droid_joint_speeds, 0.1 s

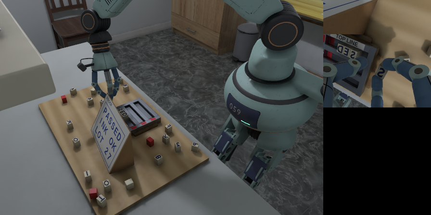R joints 42 44 85 29 58 43, 439 -298 886, 11 35 -93, -21 -91 -36, 25, tips 0 -25 146, 16 9 147, -16 9 147. Torso joints 281. Base. Camera 723 435 1429, -45 -64 -62, -82 58 0

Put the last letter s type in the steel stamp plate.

[-0.18, -0.13, 0.30, -0.02, -0.13, -0.20, 0.93, 0.000, 0.000, 0.000, 0.000, 0.000, 0.000, 0.000, 0.000, 0.000, 0.000, 0.000, 0.000, 0.00]
